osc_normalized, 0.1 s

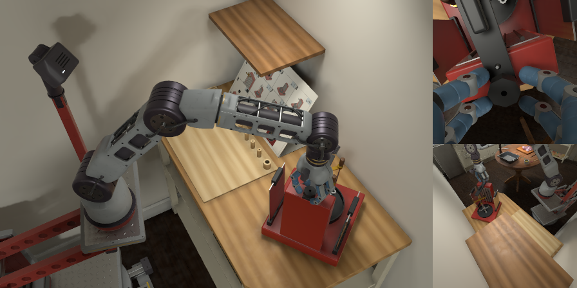R 890 -230 335, -1 1 -100, 52 -85 -1, 31, tips 18 -24 147, 18 23 147, -18 24 147, -18 -23 147. Base. Camera 535 -900 1421, 9 64 -77, 98 -20 -5

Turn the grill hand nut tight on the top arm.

[0.000, 0.000, 0.000, 0.000, 0.000, 0.000, 0.52, 0.000, 0.000, 0.000, 0.000, 0.000, 0.000, 0.000, 0.000, 0.000, 0.000, 0.000, 0.000, 0.000, 0.000, 0.000]
